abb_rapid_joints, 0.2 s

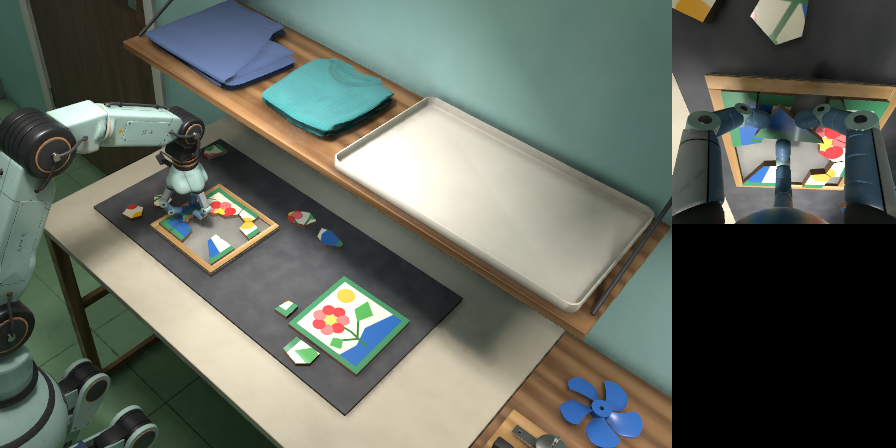R joints -2 9 95 0 62 29, 493 18 44, 0 1 -100, 89 -45 -1, 30, tips 0 -25 132, 20 10 133, -20 10 132. Torso joints 13. Base. Camera -240 -985 1178, 58 44 -69, 66 -75 7
MoveAbsJ [-2.2,9.3,94.7,-0.2,62.1,29.2], vmax, fine, tool0;
g_MoveTo 30.3;
Set_thumb [0.0,-24.8,132.5];
Set_index [19.9,10.4,132.8];
Set_middle [-19.7,10.2,132.2];
Set_torso [12.8];
Set_base [0.0,0.0,0.0];

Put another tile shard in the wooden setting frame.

MoveAbsJ [0.8,7.5,97.6,0.7,61.0,46.9], vmax, fine, tool0;
g_MoveTo 15.7;
Set_thumb [0.0,-17.6,129.0];
Set_index [9.1,4.9,126.0];
Set_middle [-10.2,4.7,126.2];
